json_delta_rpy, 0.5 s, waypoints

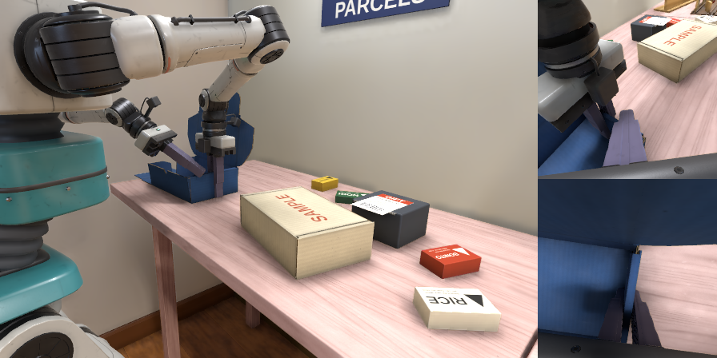R 465 -65 816, 0 1 -100, -21 -98 -1, 12. L 409 -59 888, 37 -72 -59, -89 -45 -1, 0. Base. Camera -207 -701 1110, 80 54 -27, 56 -83 1

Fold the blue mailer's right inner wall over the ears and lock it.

{"right": {"position": {"x": 2.0, "y": 0.0, "z": 1.1}, "rotation": {"roll": 0.6, "pitch": 0.1, "yaw": -0.5}}, "left": {"position": {"x": 4.3, "y": 7.6, "z": -25.6}, "rotation": {"roll": 3.2, "pitch": 2.4, "yaw": 1.1}}}
